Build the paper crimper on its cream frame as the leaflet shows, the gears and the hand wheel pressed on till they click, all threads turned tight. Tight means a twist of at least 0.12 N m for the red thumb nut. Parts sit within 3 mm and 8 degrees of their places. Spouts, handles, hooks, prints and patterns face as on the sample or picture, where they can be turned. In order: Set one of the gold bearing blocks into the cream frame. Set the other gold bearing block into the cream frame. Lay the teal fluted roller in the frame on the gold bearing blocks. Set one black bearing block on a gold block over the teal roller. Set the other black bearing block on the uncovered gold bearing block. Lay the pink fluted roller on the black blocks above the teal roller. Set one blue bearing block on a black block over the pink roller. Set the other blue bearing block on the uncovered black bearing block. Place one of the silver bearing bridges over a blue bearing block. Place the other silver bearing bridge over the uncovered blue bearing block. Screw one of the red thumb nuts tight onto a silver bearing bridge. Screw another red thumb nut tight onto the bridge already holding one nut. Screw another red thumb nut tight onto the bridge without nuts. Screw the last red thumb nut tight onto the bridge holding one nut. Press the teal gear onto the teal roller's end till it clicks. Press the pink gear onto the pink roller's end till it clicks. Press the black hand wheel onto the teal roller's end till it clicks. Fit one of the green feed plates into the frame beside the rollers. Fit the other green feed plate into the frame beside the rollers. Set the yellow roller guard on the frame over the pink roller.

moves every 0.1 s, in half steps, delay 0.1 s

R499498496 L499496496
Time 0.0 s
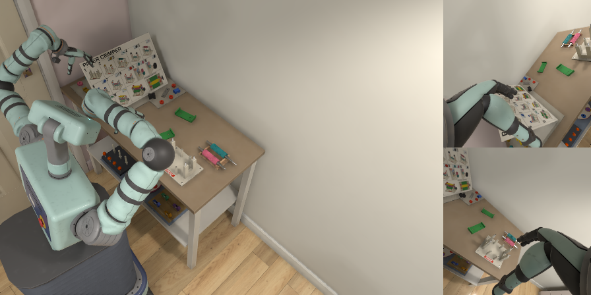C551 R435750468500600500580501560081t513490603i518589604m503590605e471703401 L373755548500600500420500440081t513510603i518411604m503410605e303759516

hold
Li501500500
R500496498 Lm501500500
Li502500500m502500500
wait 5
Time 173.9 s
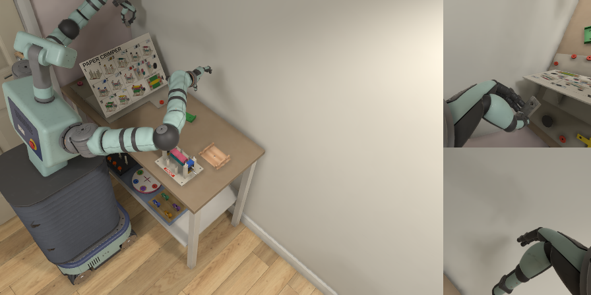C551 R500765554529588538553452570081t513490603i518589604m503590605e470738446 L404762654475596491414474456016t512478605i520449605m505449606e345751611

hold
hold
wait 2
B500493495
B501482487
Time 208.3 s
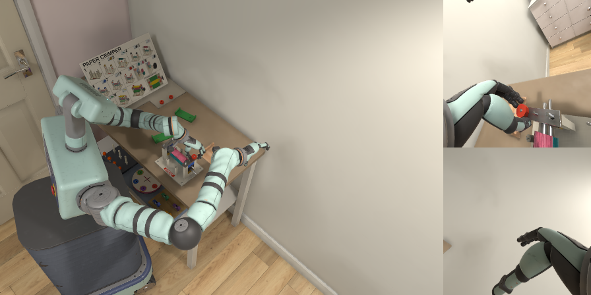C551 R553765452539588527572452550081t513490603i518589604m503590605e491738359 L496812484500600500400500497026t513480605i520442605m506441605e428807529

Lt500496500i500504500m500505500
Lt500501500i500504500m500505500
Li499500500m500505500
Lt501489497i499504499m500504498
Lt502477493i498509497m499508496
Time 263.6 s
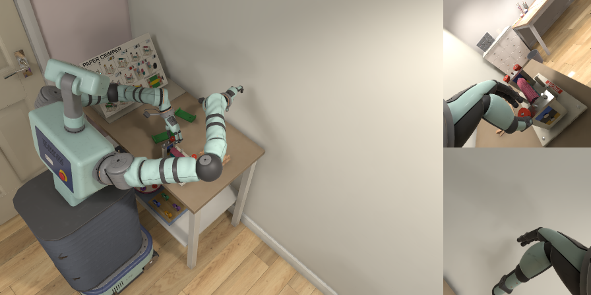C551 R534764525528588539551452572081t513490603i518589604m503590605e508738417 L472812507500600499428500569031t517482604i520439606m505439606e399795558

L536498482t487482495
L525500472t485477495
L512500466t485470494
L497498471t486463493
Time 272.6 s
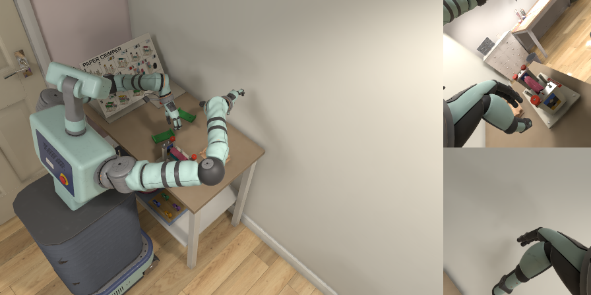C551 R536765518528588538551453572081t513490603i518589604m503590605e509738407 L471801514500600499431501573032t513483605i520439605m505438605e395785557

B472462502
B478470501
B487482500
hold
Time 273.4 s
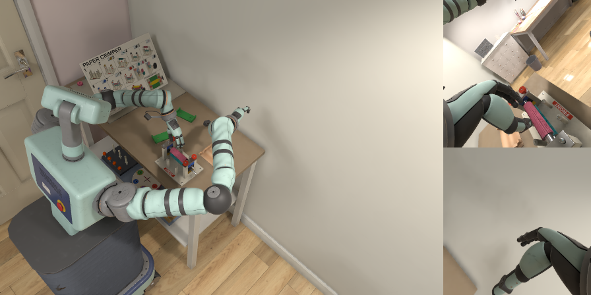C551 R540765497528588539550453572081t513490603i518589604m503590605e514738387 L475801493500600499431501572032t513483605i520439605m505438605e398785535

hold
hold
hold
hold
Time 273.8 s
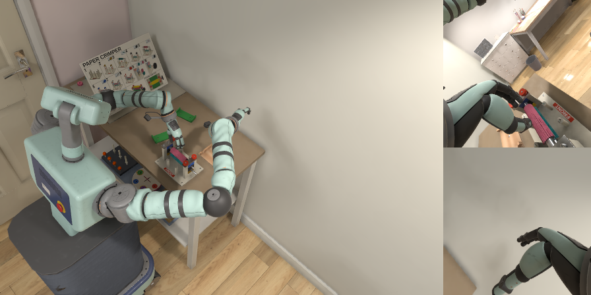C551 R540765494527588539551452572081t513490603i518589604m503590605e513738386 L475801491500600500431500573032t513483605i520439605m505438605e399785535

hold
L490490525500494500500
L481486554500488500500
L475492577500482500500
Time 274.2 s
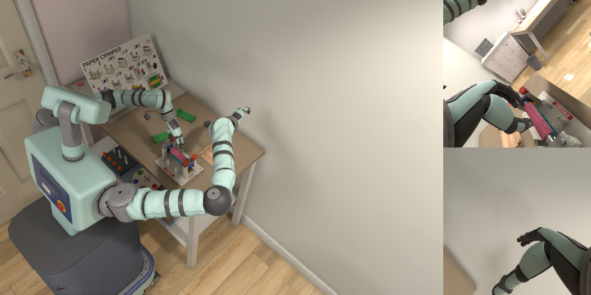C551 R540765495527588539551452572081t513490603i518589604m503590605e513738386 L474800494500600499430500571032t513483605i520439605m505438605e397785536

L471500590500478500500
L470506596500476500500
L472510597502476500500
L472516595502474500500e451514514
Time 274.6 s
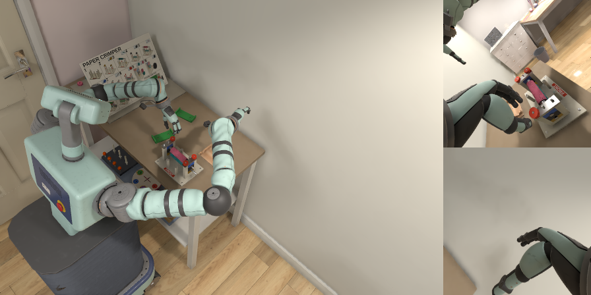C551 R540765495527588539551452572081t513490603i518589604m503590605e513738386 L468801515500600499418500557032t513483605i520439605m505438605e383784544

L472520595500472500500
L474522595500470500500
L474522593502470500500
L474522591502470500500
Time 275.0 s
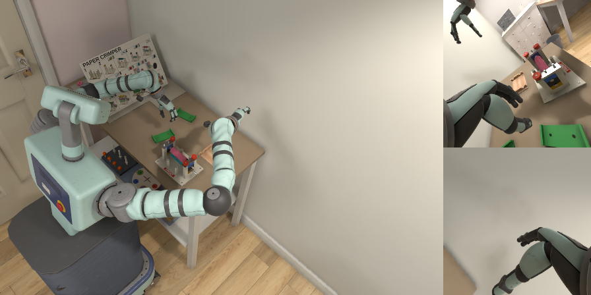C551 R540765495527588539551452572081t513490603i518589604m503590605e513738386 L462806537500600499407500538032t513483605i520439605m505438605e372787546

L474524591502470500500
L474526591502470498500
L474526591502472498500
L476526591502472500500
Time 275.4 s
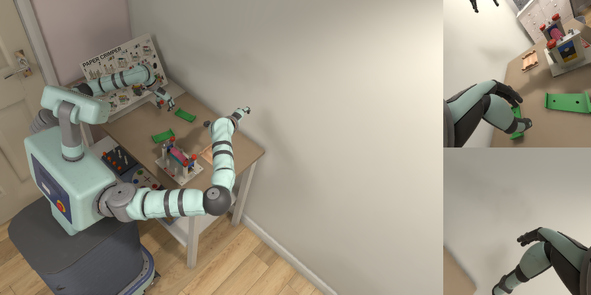C551 R540765495527588539551452572081t513490603i518589604m503590605e513738386 L457811555500600499402500518032t513483605i520439605m505438605e367788547

L478526594502472500500
L478524596502474500500
L478524594502476500500
L482526582502478500500
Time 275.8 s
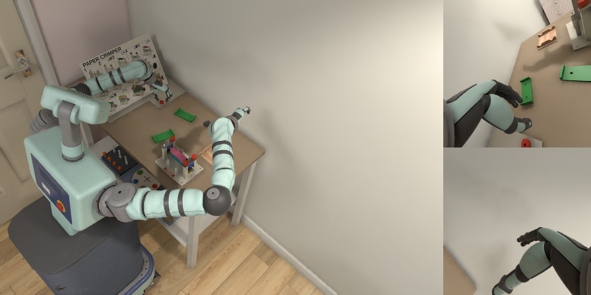C551 R540765495528588539551452572081t513490603i518589604m503590605e513738386 L452818577500600499400500498032t513483605i520439605m505438605e365789547

L487530565502482500500
L492538537
L496540510
L500524498
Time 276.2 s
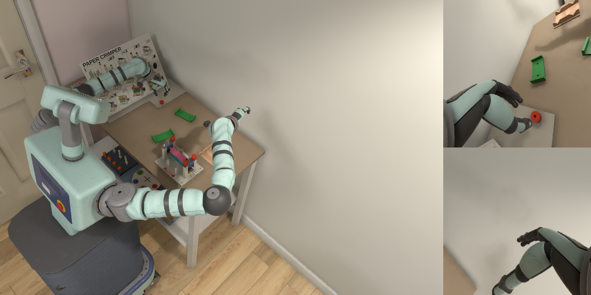C551 R540765495528588539551452572081t513490603i518589604m503590605e513738386 L449826591499600499401499485032t513483605i520439605m505438605e368789546

L501506496
hold
hold
hold
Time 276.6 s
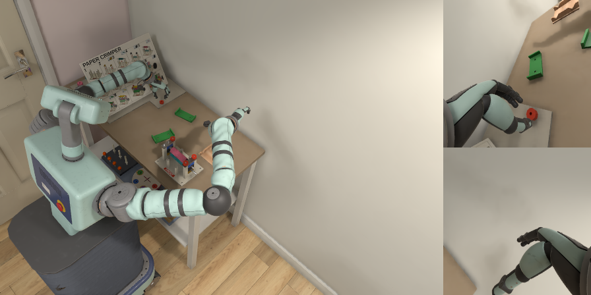C551 R540765495528588539551452572081t513490603i518589604m503590605e513738386 L449829591500600500401500485032t513483605i520439605m505438605e369791545

hold
L499496496
L501494496
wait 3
L498510498500500498500
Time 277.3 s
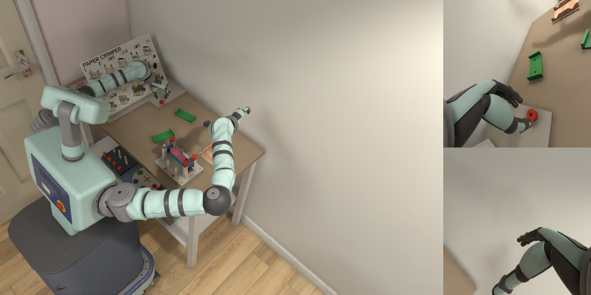C551 R540765495528588539551452572081t513490603i518589604m503590605e513738386 L449829591499600500401500485032t513483605i520439605m505438605e369791545

L498522498
L498526498
L499524496
L499520496
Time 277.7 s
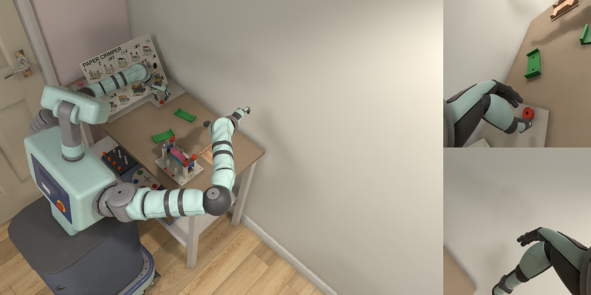C551 R540765495528588539551452572081t513490603i518589604m503590605e513738386 L450835591500600500401500485032t513483605i520439605m505438605e369794544

L498518498
hold
hold
hold
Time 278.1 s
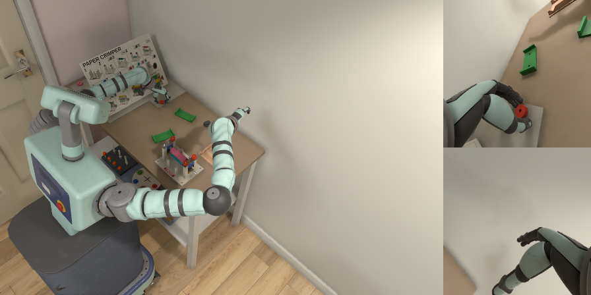C551 R540765495528588539551452572081t513490603i518589604m503590605e513738386 L450838591500600500401500485032t513483605i520439605m505438605e369795544

Lt500495500i500505500m500505500
L498498498
Lt500495500m500505500
Lt500495500i500505500m500505500
Lt500496500i500505500m500505500
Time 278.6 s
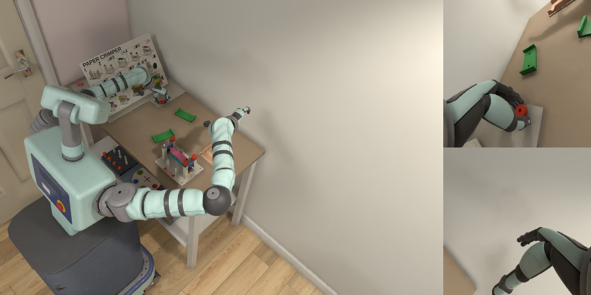C551 R540765495528588539551452572081t513490603i518589604m503590605e513738386 L450838591500600500401500485022t513478605i520444605m505443605e369795544

Lt500496500i500505500m500505500
Lt500498500i500501500m500501500
Lt500493498i500501499m500502498
Lt501489497i499503499m500504498
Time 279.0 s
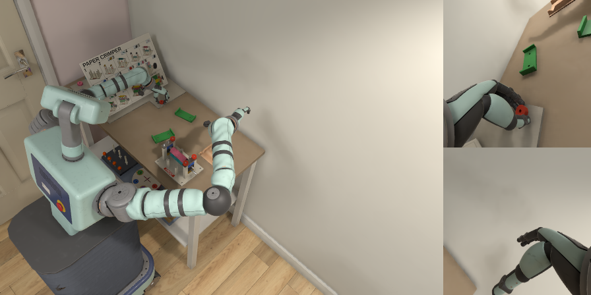C551 R540765495528588539551452572081t513490603i518589604m503590605e513738386 L450838591500600500401500485018t513477605i520447606m505446606e369795544

Lt501488496i499504498
Li499505499m500506498
Li499506498m500507497
hold
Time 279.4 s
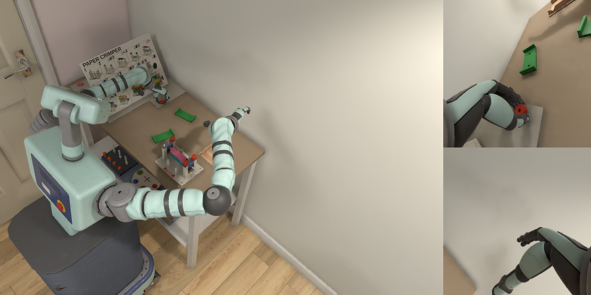C551 R540765495528588539551452572081t513490603i518589604m503590605e513738386 L450838591500600500401500485016t513474604i520446605m505445606e369795544

hold
L499472492498502500500
L499450482498506500500
L502448454500512500500
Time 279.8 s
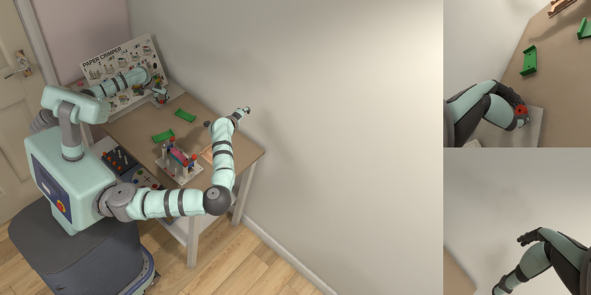C551 R540765495528588539551452572081t513490603i518589604m503590605e513738386 L450836590500600500401500486016t513475604i520447605m505446605e369794544

L505454424500518500500
L505458408500522500500
L506460404500526500500
L506462404498528500500
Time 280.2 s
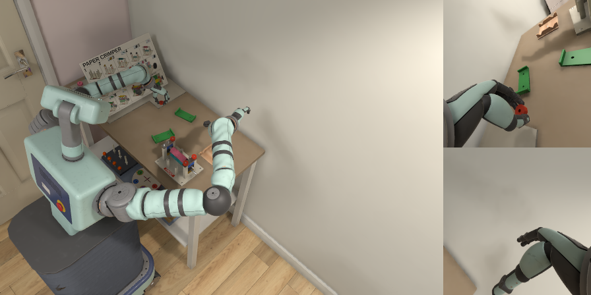C551 R540765495528588539551452572081t513490603i518589604m503590605e513738386 L451826576500600500400500499016t513475604i520447605m505446605e363794545

L508464404498528500500
L510464406498528500500
L510464406498530500500
L510466406498530500500
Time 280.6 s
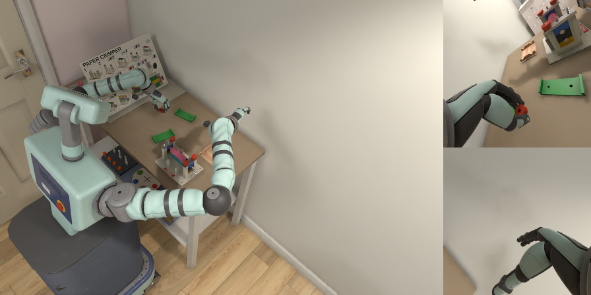C551 R540765495527588539551452572081t513490603i518589604m503590605e513738386 L453818553501600500402501522016t513475604i520447605m505446605e362792546

L510466406498530500500e527498498
L510464406498530500500e533496497
L510466404498530502500e539492496
L512466405500530502500
